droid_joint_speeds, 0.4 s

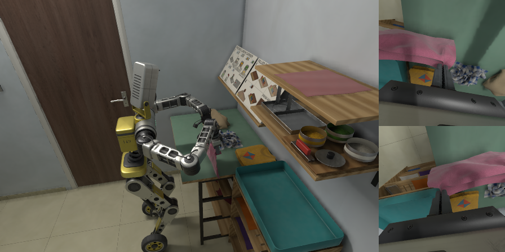R joints 88 48 -76 107 82 -96 58, 468 -198 979, 21 0 -98, 0 100 0, 3. L joints 94 8 -83 86 81 -95 76, 469 -32 979, 22 0 -98, 1 100 0, 3. Torso joints 366. Base. Camera 158 -1208 1826, 12 84 -53, 98 -17 -5

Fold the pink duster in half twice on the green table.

[-0.12, 0.13, -0.01, 0.30, 0.03, 0.01, 0.17, 0.96, -0.11, 0.05, -0.01, 0.30, 0.02, -0.02, 0.25, 0.95, 0.000, 0.000, 0.000, 0.000]
